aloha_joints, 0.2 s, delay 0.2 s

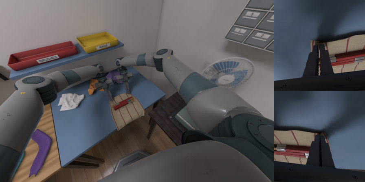R joints 83 18 -109 58 113 -88 35, 640 -157 25, -43 2 -90, 3 -100 -3, 2. L joints 82 4 -108 53 117 -83 51, 622 -3 25, -42 -9 -90, 12 -99 4, 5. Torso joints 708. Base. Head -23 49. Camera 129 -31 649, 60 -25 -76, -38 -92 0
[1.434, 0.074, -1.891, 0.932, 2.044, -1.455, 0.888, 0.04, 1.451, 0.305, -1.905, 1.007, 1.965, -1.531, 0.607, 0.01, 0.708, 0.000, 0.000, 0.000, -0.395, 0.858]

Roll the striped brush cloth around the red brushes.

[1.478, 0.097, -1.934, 0.995, 2.001, -1.344, 0.941, 0.05, 1.467, 0.313, -1.893, 1.029, 1.895, -1.440, 0.594, 0.00, 0.708, 0.000, 0.000, -0.001, -0.395, 0.858]
